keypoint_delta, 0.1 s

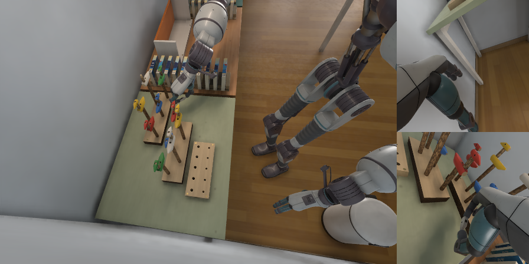R -142 797 605, -12 99 9, -81 -4 -58, 19, tips 24 30 134, 26 84 135, 9 55 79. L 352 974 122, 0 100 0, 96 0 28, 119, tips 21 14 152, 30 -130 154, 6 -130 154. Base. Camera 1627, -7 89 46, 100 8 0

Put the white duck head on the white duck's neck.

R497446499491500492514502510t500505497i501494498m500502499 L500500500t500500500i500500500m500500500 B500500500
